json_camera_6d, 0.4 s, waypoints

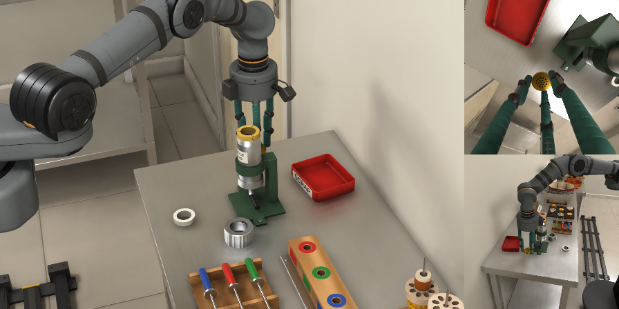R 53 -21 1716, 4 83 56, 7 56 -83, 44. Camera 1031, -5 -82 -57
{"arm": {"position": [0.053, -0.021, 1.716], "rotation": [0.997, -0.075, 0.032, 0.068, 0.557, -0.827], "gripper": 0.044}}

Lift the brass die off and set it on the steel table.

{"arm": {"position": [0.055, 0.017, 1.741], "rotation": [0.996, -0.082, 0.031, 0.071, 0.561, -0.825], "gripper": 0.036}}
